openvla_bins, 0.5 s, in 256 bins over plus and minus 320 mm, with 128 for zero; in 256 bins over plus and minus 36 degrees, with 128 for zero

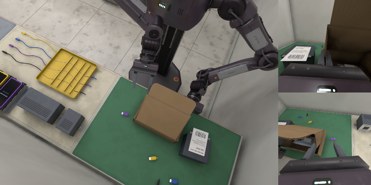R 11 -27 809, -18 91 37, -98 -20 1, 60. L 215 144 826, -45 83 -33, -89 -44 11, 2. Base. Camera 910, 5 -37 -93

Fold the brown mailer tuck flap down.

120 124 107 156 85 31 140 128 128 128 128 128 128 3 128 128 128
